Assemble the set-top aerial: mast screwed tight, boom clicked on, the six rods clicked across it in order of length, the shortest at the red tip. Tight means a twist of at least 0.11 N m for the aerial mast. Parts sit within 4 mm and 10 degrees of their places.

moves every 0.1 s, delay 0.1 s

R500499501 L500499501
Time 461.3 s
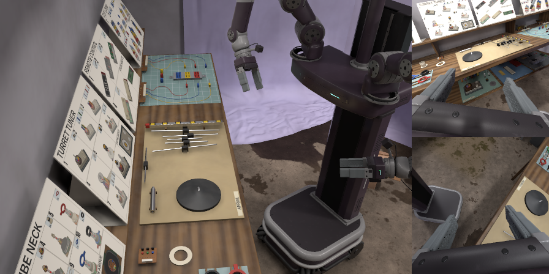C537 R546706609528577442440467427094e551596644 L611722508405522523530536589094e668641490

B503502503
B510508510
B520515519
B529522527
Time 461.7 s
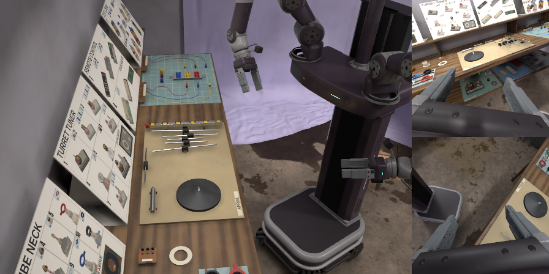C537 R545706604529576442442467426094e550596640 L612722505405522521528536589094e668641488

R499501495 B536529535
B542534541
B546537545
B548539547
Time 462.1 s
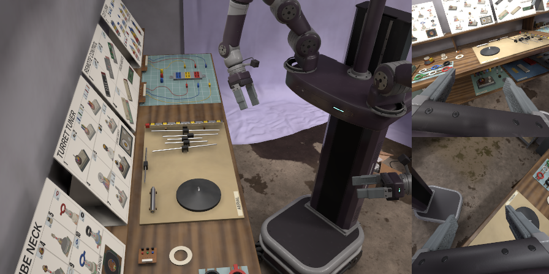C537 R540706572536577447450467420094e541596612 L618722481403522510517536592094e675641473

B548539547
B546537546
B542534542
B537530536
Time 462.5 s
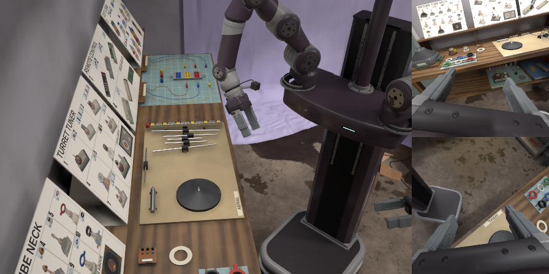C537 R539707532543577453462467413094e534596571 L629722453403522496504535593094e687641453

B530523529
B521516520
B511508511
hold
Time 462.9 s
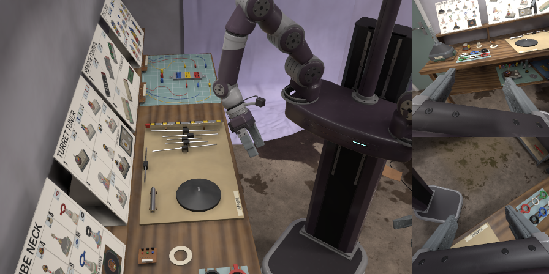C537 R541707510547577456469468410094e533596546 L637722438403522488497535593094e696641442

hold
L500499502
hold
hold
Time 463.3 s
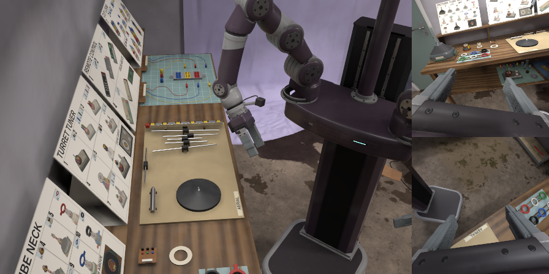C537 R541706510547577456470467411094e533596544 L637722439403522488496536593094e697641442

hold
hold
hold
R500502502 L500501501
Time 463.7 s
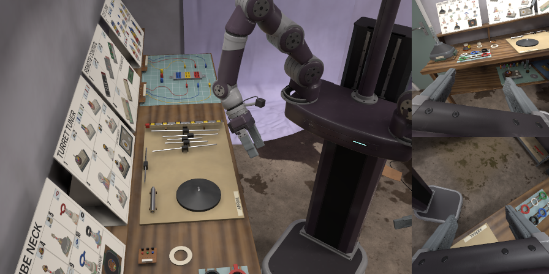C537 R541706510547577456470467411094e533596544 L637722438403522488496536593094e697641441

R500508501e500509500 L500508501e500509500
R500516500e501517500 L500516501e500517500
R500522500e500522499 L500522501e500522500
R500525501e497524499 L500525501e500525499
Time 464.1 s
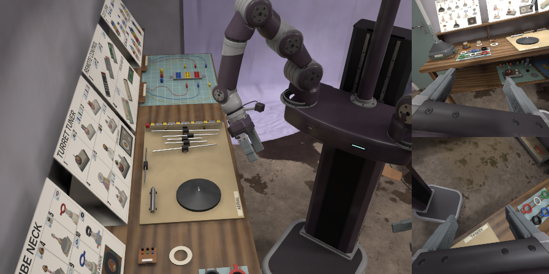C537 R541712510547577456470467411094e533601544 L637728438403522488496536593094e697645441

R500524501e497524499 L500524501e500525499
R500520501e499521500 L500520501e500521500
R500516501e502517501 L500516501e500516501
R500510501e506512502 L500509501e499510501
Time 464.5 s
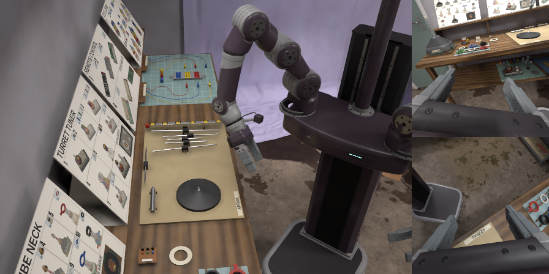C537 R541722510547577456470467411094e532611543 L637738438403522488496536593094e697656441

hold
hold
hold
hold
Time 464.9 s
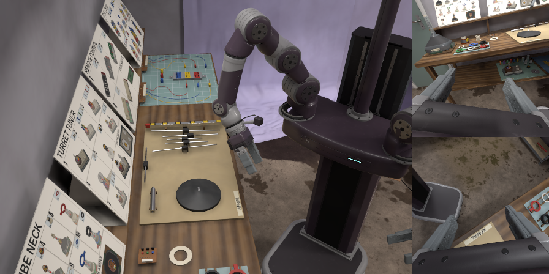C537 R541724510547577456470467411094e533614544 L637740439403522488496536593094e696658442

hold
R493500504500502500500
R484502507500505499460
R473506510501513498460
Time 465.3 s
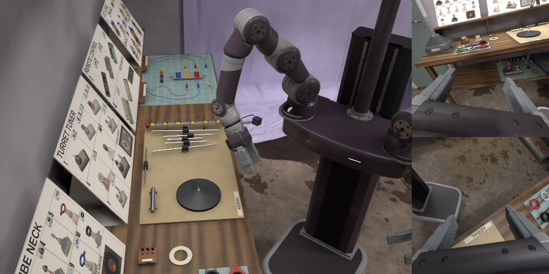C537 R538724510546577455467467411090e533614545 L637740438403522488496536593094e696658441

R463510513501521497460
R454514515501526496471
R447518517502529496500
R446519516502529496500
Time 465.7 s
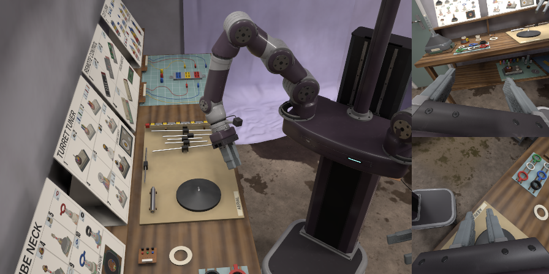C537 R521729516533575443439471426025e525620552 L637740439403522488496536593094e697658441

R446519514502527497500
R443521513502526497500
R439522512502526497500
R440521510502525498500
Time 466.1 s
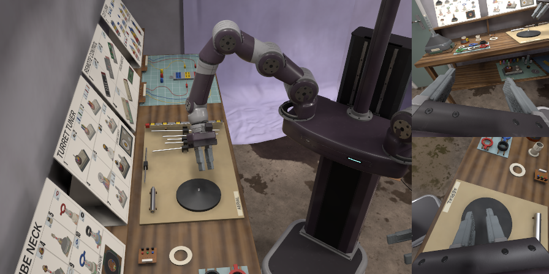C537 R496738522514575435413478456025e515630561 L637740439403522488496536593094e697658441

R442519508501523498500
R444518505501520499500
R444517501501516500500
R448515498501509500500
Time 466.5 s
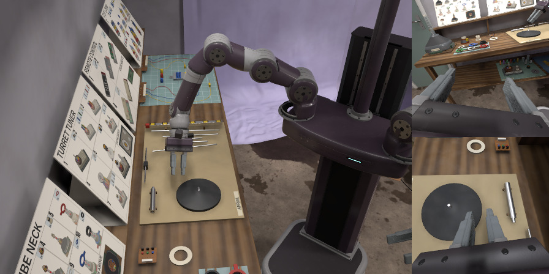C537 R470747525496576435403483485025e508642563 L637740439403522488496536593094e697658441

R454513496501505501500
R466509496
R477505496
R488501498
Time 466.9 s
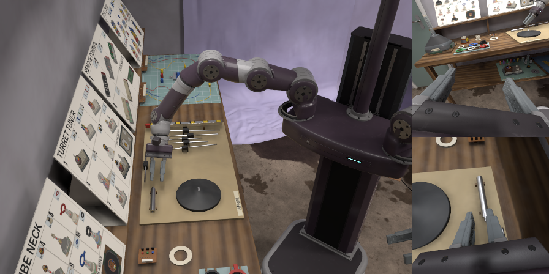C537 R452753523493577436402483491025e503658562 L637740439403522488496536593094e696658441

hold
hold
hold
hold
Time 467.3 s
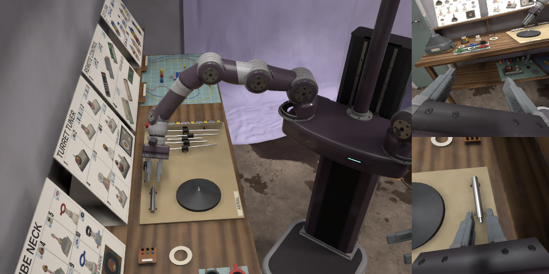C537 R451753523492577436402483491025e503658562 L637740439403522488496536593094e697658441

hold
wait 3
R501501494
R501503488499499500500
R502507483
